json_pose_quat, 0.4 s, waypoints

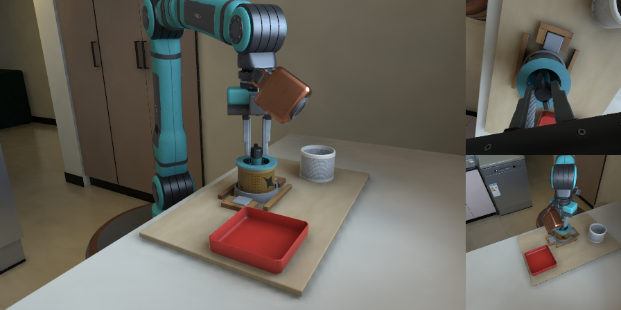R 535 -357 111, 0 0 -100, 91 42 0, 23. Camera 775 -963 321, -41 85 -32, 90 43 -2
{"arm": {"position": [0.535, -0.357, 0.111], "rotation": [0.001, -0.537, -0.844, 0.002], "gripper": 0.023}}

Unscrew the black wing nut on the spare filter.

{"arm": {"position": [0.535, -0.358, 0.112], "rotation": [0.000, -0.063, -0.998, -0.001], "gripper": 0.015}}
